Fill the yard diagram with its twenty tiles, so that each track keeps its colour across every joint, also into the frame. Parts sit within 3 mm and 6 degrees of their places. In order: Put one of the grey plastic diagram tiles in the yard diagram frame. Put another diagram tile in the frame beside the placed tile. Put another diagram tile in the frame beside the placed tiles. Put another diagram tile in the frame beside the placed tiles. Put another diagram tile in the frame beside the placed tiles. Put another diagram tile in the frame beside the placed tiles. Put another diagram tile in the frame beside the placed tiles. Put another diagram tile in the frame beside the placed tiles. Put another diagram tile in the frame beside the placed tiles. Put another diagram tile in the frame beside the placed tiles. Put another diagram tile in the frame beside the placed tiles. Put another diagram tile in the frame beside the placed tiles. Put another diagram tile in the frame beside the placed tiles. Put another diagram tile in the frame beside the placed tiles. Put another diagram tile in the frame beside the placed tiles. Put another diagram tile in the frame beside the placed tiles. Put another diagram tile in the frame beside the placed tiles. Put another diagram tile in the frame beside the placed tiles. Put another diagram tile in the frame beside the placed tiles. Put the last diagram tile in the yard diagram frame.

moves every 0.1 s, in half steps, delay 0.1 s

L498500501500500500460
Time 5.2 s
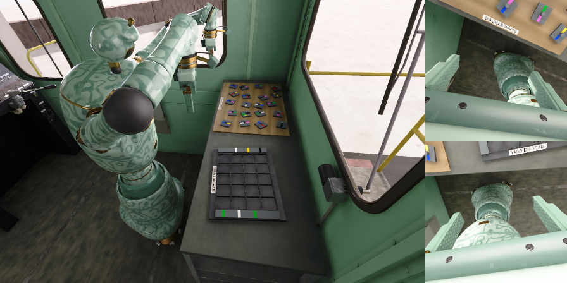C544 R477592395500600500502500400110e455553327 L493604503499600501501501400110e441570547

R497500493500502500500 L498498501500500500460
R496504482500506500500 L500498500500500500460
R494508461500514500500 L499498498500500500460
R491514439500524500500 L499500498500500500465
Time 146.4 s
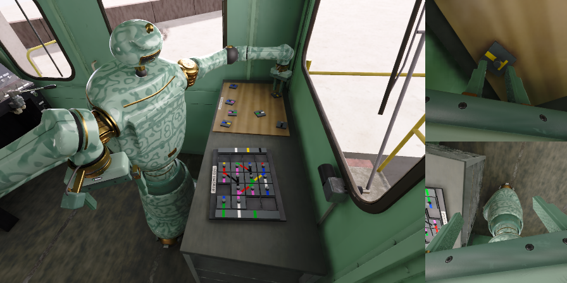C544 R438605309500600500404500471110e372577295 L590654514500600500435500576030e518600523

hold
hold
L497510499
L496522500
L496526500
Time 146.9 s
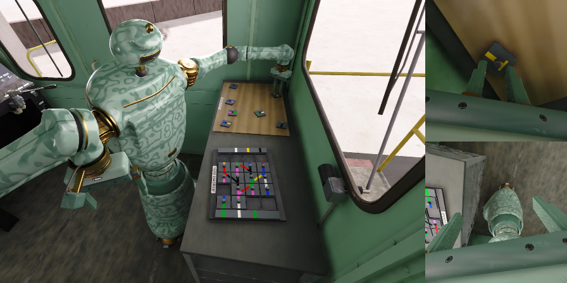C544 R438605309500600500404500471110e372577295 L589655514500600500435500576030e518600523

L498522501
hold
hold
L497500499
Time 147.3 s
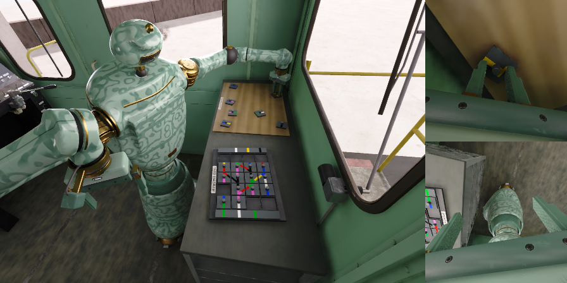C544 R438605309500600500404500471110e372577295 L589659514500600500435500576030e518601524

L498500501500500500470
hold
hold
hold
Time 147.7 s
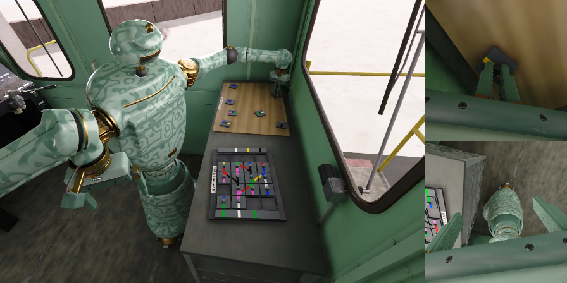C544 R438605309500600500404500471110e372577295 L589659514500600500435500576011e518601524

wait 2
L499486498
L496470495
L485454480
L472446460499502498500
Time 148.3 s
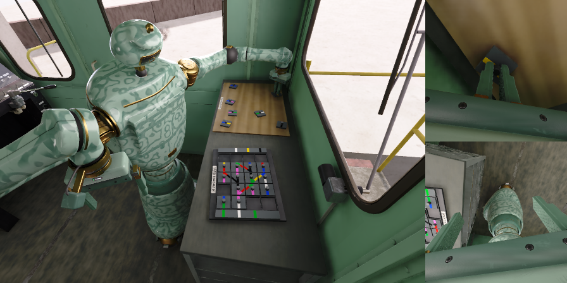C544 R438605309500600500404500471110e372577295 L589657514500600500435500576011e517600524

L454456435500504500500
L441476415500506500500
L437490406499506503500
L434496404499506503500
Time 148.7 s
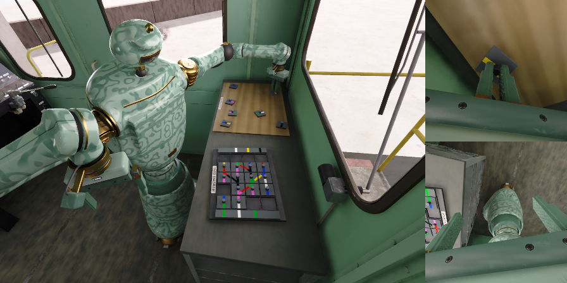C544 R438605309500600500404500471110e372577295 L580648501501600501437500578011e513597528

L434500404499506503500
L433500403498508501500
L433500403498508501500
L433500403498506501500
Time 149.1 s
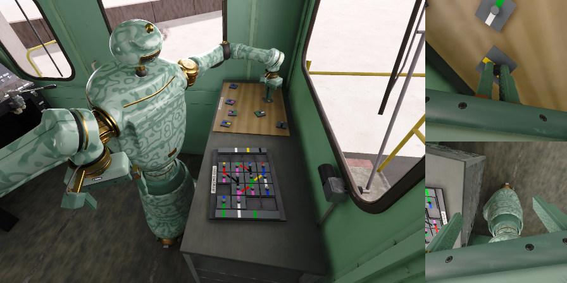C544 R438605309500600500404500471110e372577295 L566648481501600501441500581011e512597529

L433500403499506503500
L433500403499506503500
L433500403499506503500e542518457
L433500403498508501500e545516449
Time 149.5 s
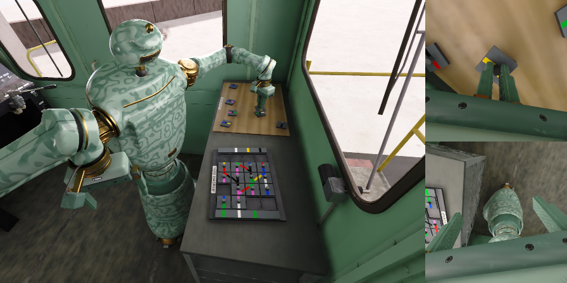C544 R438605309500600500404500471110e372577295 L553648460501600500445500583011e518600523

L434498404500508500500e551518436
L434500404500506500500e552520429
L436500404498506501500
L435498406499506503500
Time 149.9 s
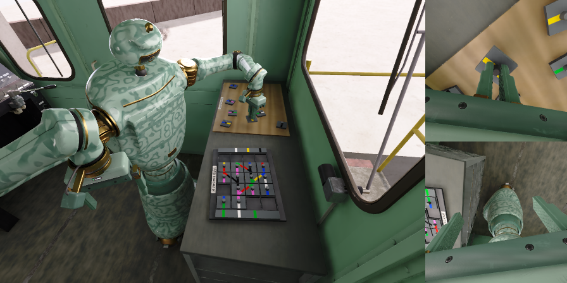C544 R438605309500600500404500471110e372577295 L539648440501600500449500586011e528604510

L435498406501506502500
L434498404500506500500
L434498404498508501500
L435498406498508501500
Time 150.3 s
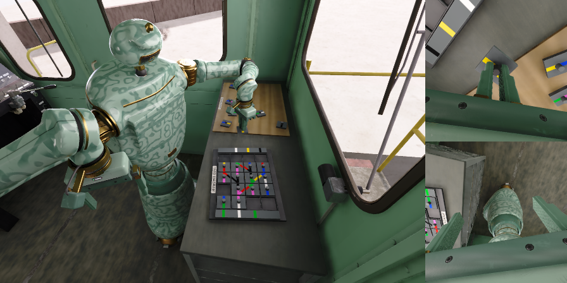C544 R438605309500600500404500471110e372577295 L525648420501600501453500588011e538606489

L435500406498506501500
L437504406498506501500
L442512414498506501500e495514393
L451520428498506501500e487524412
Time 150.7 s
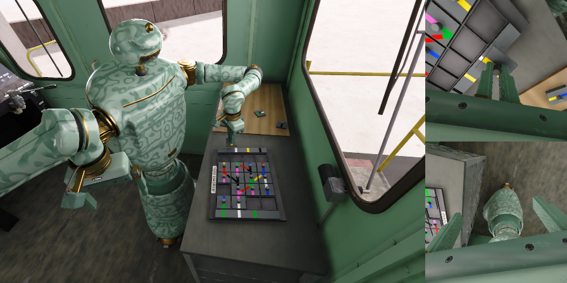C544 R438605309500600500404500471110e372577295 L513648402501600501457500590011e541605464

L469526455498504501500
L487526481498502501500
L497516497
hold
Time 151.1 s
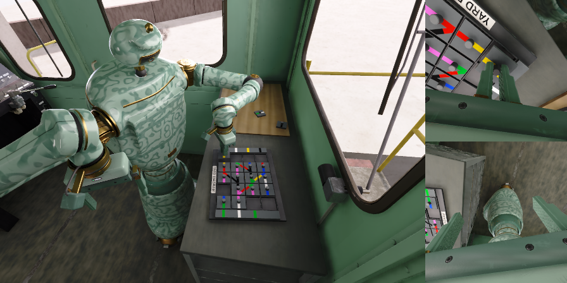C544 R438605309500600500404500471110e372577295 L504653389501600500461500592011e539609451

L500500500
hold
hold
L503506501
L503514501500502500500
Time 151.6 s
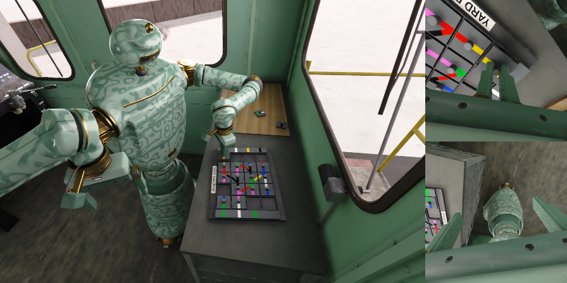C544 R438605309500600500404500471110e372577295 L504654389500600500461500592011e539610451

L501518502
L501516502
L501512502
L498510501
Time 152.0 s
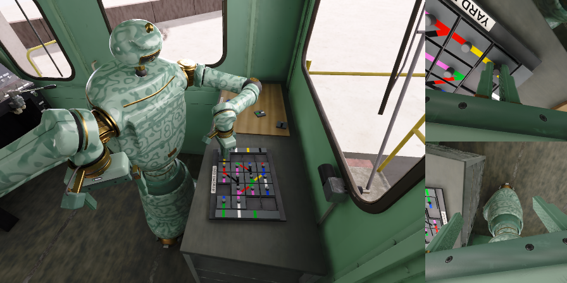C544 R438605309500600500404500471110e372577295 L504658389500600500461500592011e539613452

L500510500
L500504500
hold
hold
L500500500
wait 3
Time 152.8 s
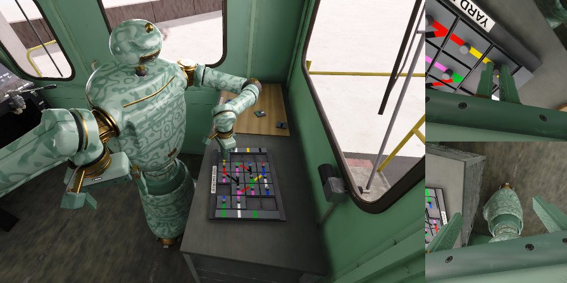C544 R438605309500600500404500471110e372577295 L504659389500600500461500592011e538614452

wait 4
L500500500500500500519
hold
hold
hold
L498498501
L498492501
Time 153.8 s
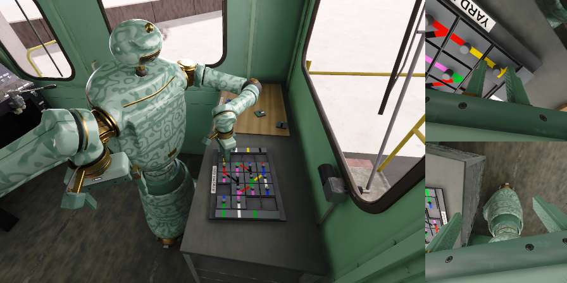C544 R438605309500600500404500471110e372577295 L504659389500600500461500592030e538614452

L501482502
L508470514
L522460534500502500500
L536464556500506500500
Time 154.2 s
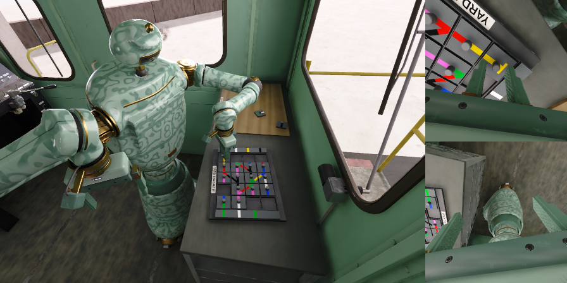C544 R438605309500600500404500471110e372577295 L505657389500600500461500592030e539611453

L548478575500508500500
L555492585500508500500
L557498589500510500500e492512611
L557500589500510500500
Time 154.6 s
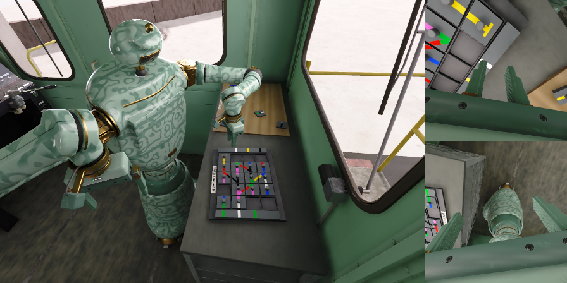C544 R438605309500600501404500471110e372577295 L513651402500600500465501594030e541607471

L557500589502510499500
L557500589502510499500
L557500589502510499500
L557500589500508500500
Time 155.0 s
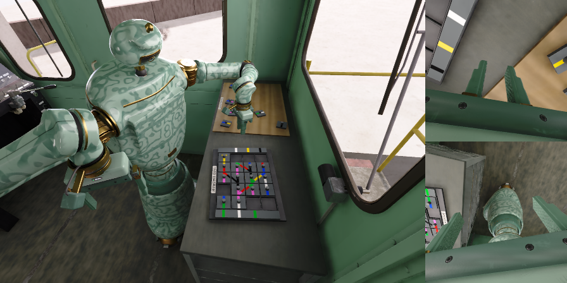C544 R438605309500600501404500471110e372577295 L525650421500600499472501596030e536609494

L556500587500508500500
L556500587501510497500
L557500589501510497500
L557500589500510500500
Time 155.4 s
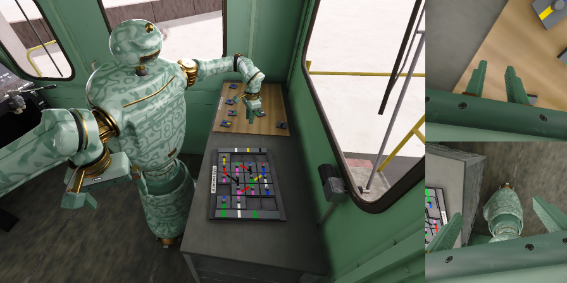C544 R438605309500600501404500471110e372577295 L539650442500600499480501598030e527606512

L556500587500510500500
L553504581501510497500
L548508575501510497500
L536514556500508500500
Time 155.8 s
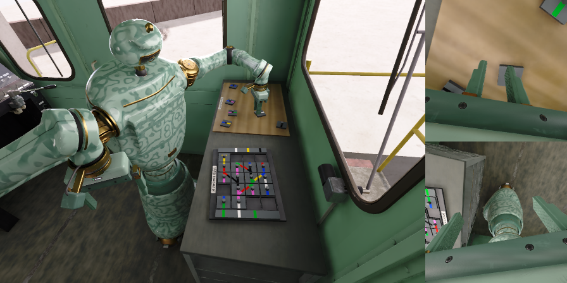C544 R438605309500600500404500471110e372577295 L551651460500600499487501599030e517600524

L521518532500506500500
L508514514
hold
hold
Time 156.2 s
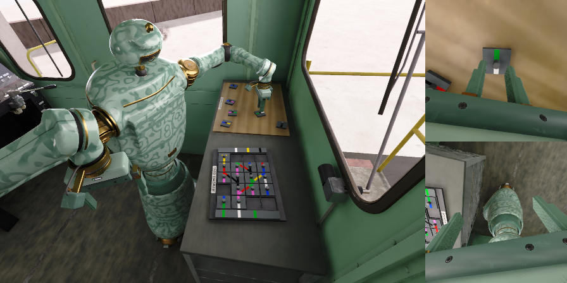C544 R438605309500600500404500471110e372577295 L556654468500600499491501600030e514598527

L500498500
hold
L500506500
L502518499
L502524499
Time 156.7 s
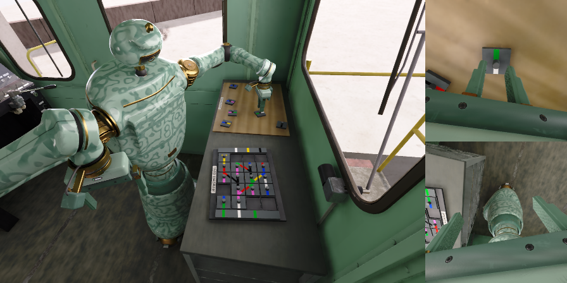C544 R438605309500600500404500471110e372577295 L556654468500600499491501600030e514598527

L500524500
L498516501
L498506501
L500500500
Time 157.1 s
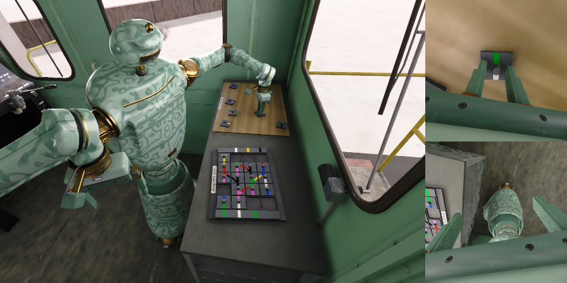C544 R438605309500600500404500471110e372577295 L556659468500600499491501600030e514599527

L500500500500500500470
hold
hold
hold
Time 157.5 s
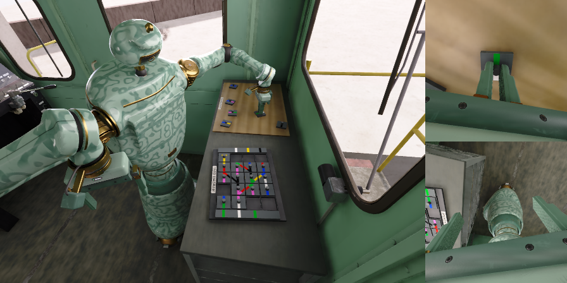C544 R438605309500600500404500471110e372577295 L556660468500600499491501600011e514599527

L500498500
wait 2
L498498501
L498488501
L498474496
L491458484500496500500
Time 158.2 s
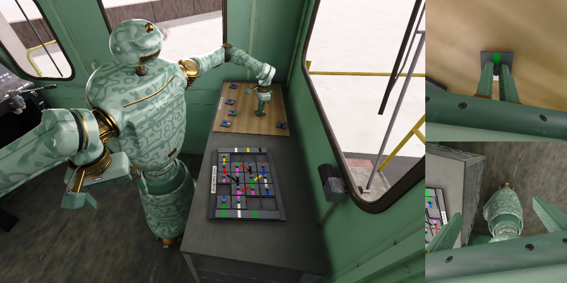C544 R438605309500600500404500471110e372577295 L556658468500600499491501600011e514599527

L480450465500488500500
L470456441500476500500
L462472423501468502500
L457488412501464502500
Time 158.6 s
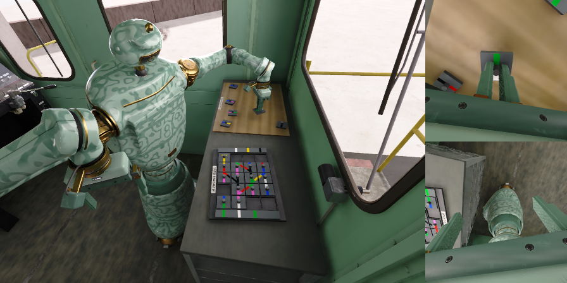C544 R438605309500600500404500471110e372577295 L552649459501600499479501598011e517600524

L455496408501462502500
L455500408500460500500
L456500410500460500500
L454498411498460501500
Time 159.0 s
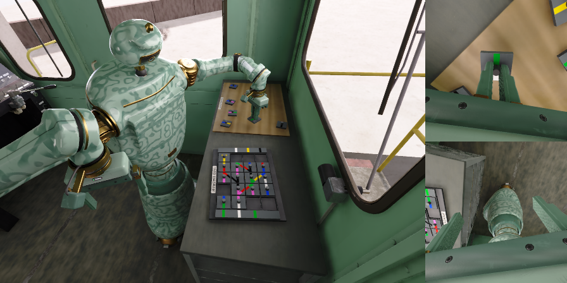C544 R438605309500600500404500471110e372577295 L542648439501600500453500588011e528606511

L454498411499460503500
L454498411499462503500
L456500410500462500500
L456500410500462500500
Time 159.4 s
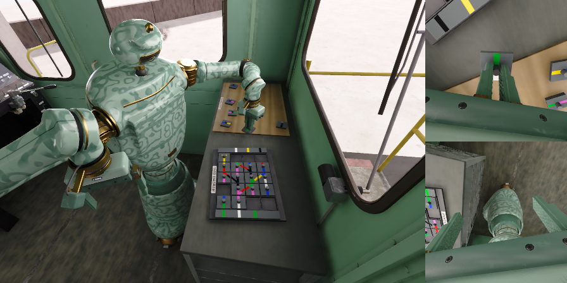C544 R438605309500600500404500471110e372577295 L533648420500600500430500571011e537607493

L456498410498462501500
L454500411498460501500
L455504413498460501500
L460512419498462501500
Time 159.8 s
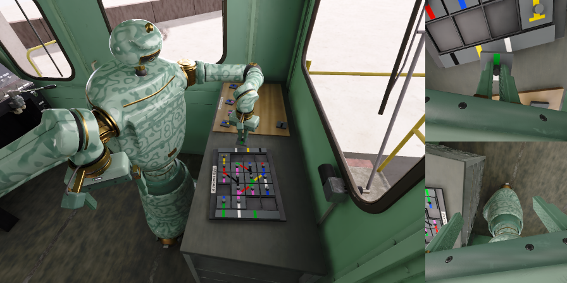C544 R438605309500600500404500471110e372577295 L523649401500600501413500549011e541604472

L468520431498464501500
L480524459498472501500
L491522484498482501500
L497514499
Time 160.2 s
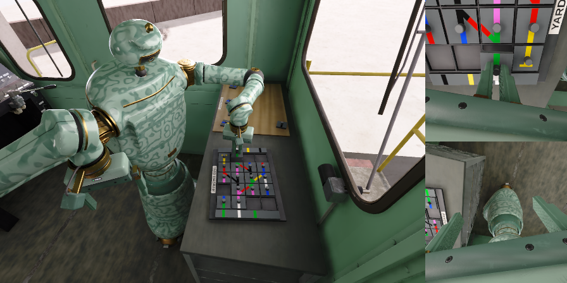C544 R438605309500600500404500471110e372577295 L518653389500600501404500527011e541604457

hold
hold
L500500500500498500500
hold
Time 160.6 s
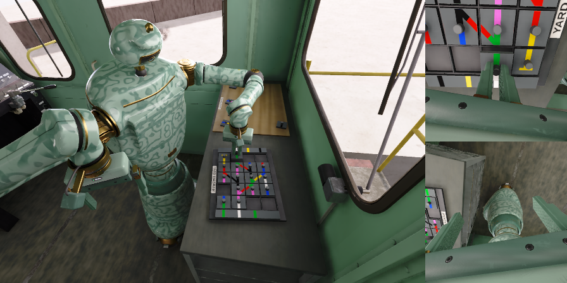C544 R438605309500600500404500471110e372577295 L518654389500600500403500525011e541605457

L501498502500500500500
L501498502
L500506500
L500514500
L498516501
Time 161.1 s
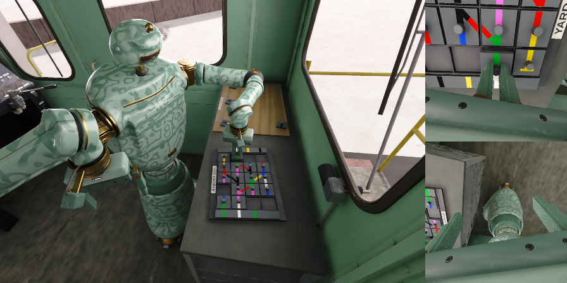C544 R438605309500600500404500471110e372577295 L518655389500600500403500525011e541605457

L498514501e497518499
L498512501
L500510500
hold
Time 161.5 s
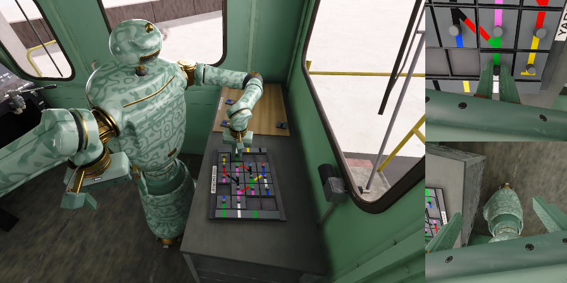C544 R438605309500600500404500471110e372577295 L517658389500600500403500525011e540609457

L502504499500498500500
hold
hold
L503498501499500498519
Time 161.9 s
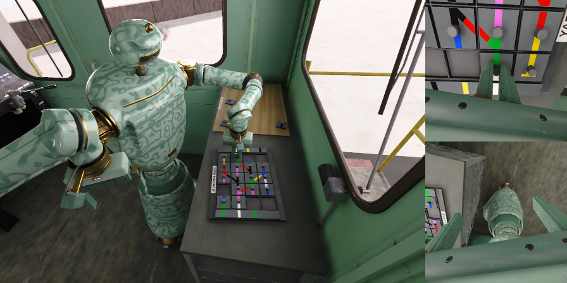C544 R438605309500600500404500471110e372577295 L517659389500600500403500524011e540609457

hold
L500498500500500500500
hold
L498498501
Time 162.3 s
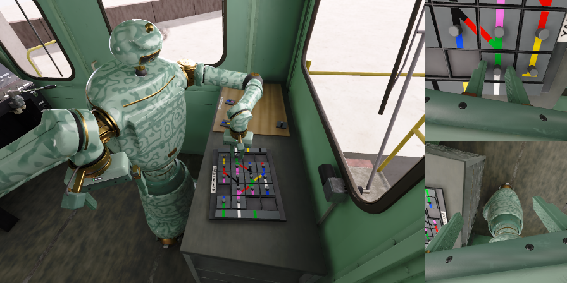C544 R438605309500600500404500471110e372577295 L518659389500600500403500524030e540609457

L498488501
L502474505
L521462519
L546458539
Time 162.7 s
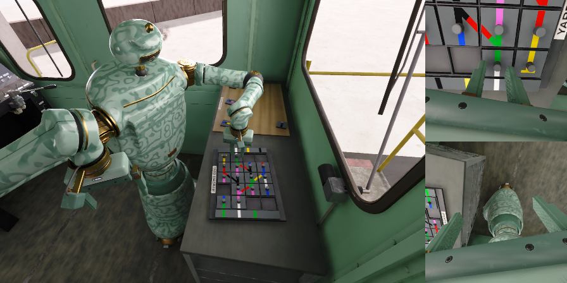C544 R438605309500600500404500471110e372577295 L518656389500600500403500525030e540607457

L565470559
L579484570
L586496576
L588498575e491512578
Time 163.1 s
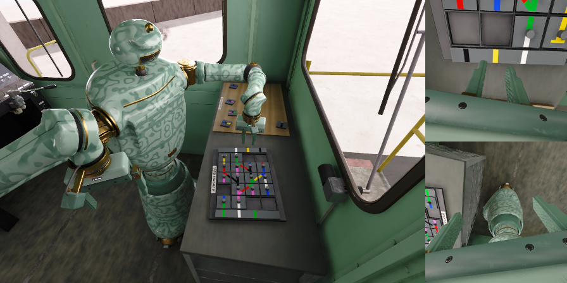C544 R438605309500600501404500471110e372577295 L533650402500600500403500524030e541603471

L586500576
L586500576499500498500
L588500575
L586500576
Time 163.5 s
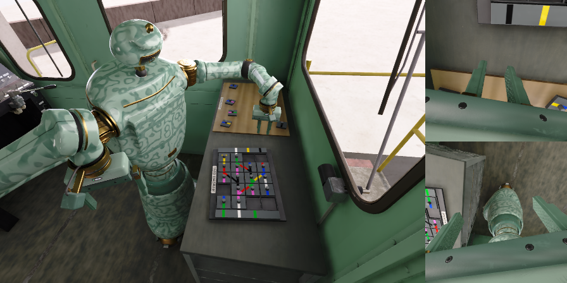C544 R438605309500600501404500471110e372577295 L552650418500600499403500525030e539605487

L586500576
L585500574
L578504568
L568512560
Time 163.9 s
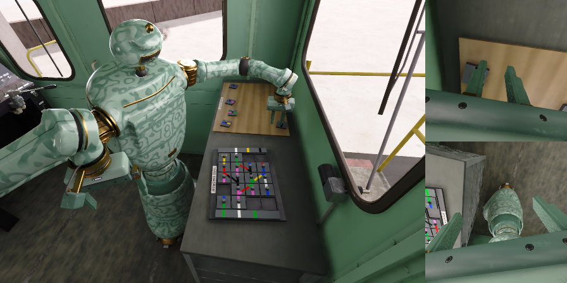C544 R438605309500600500404500471110e372577295 L570650434500600500403500525030e536606496

L546516541
L524516520
L510510507
L503504501
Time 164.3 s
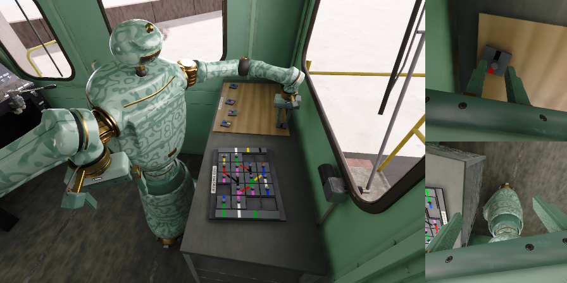C544 R438605309500600500404500471110e372577295 L579654442500600500403500525030e535607498

hold
hold
hold
hold
L499510503
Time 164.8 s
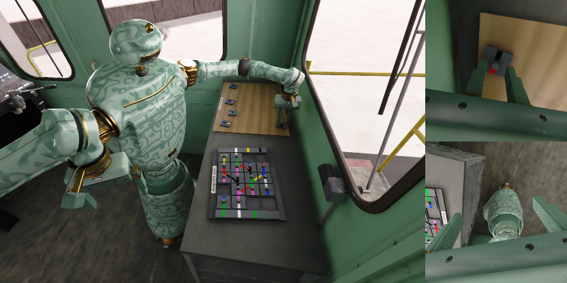C544 R438605309500600500404500471110e372577295 L579654442500600500403500525030e535607498

L500522504
L500526504
L501520502
L498510501
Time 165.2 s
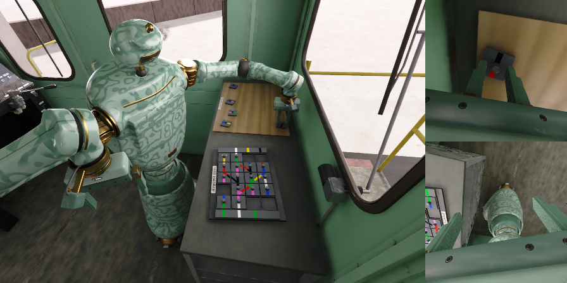C544 R438605309500600500404500471110e372577295 L579658442500600500403500525030e534609498

L500502500
hold
L500500500499500498470
hold
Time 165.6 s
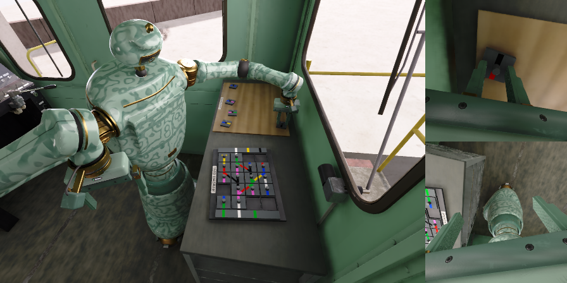C544 R438605309500600500404500471110e372577295 L579659442500600500403500525030e534609499

L498498501
hold
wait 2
L498492501
L498482501500502500500
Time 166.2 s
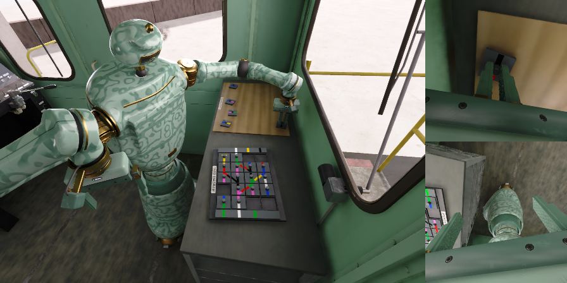C544 R438605309500600500404500471110e372577295 L579659442501600500403501525011e534610499

L497468497500510500500
L493460488500522500500
L482460475500544500500
L474466461500562500500
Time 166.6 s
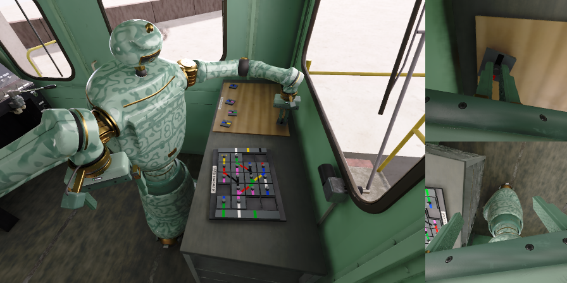C544 R438605309500600500404500471110e372577295 L578654441501600500405501532011e535608498

L468476453500570500500
L467486449502570499500
L464492448502570499500
L464496448500570500500
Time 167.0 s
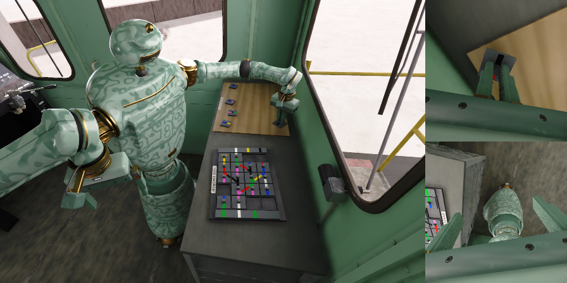C544 R438605309500600500404500471110e372577295 L571648430501600500436500577011e537607493

L464500448498570501500
L466500447500570500500
L466500447500570500500
L464498448500570500500
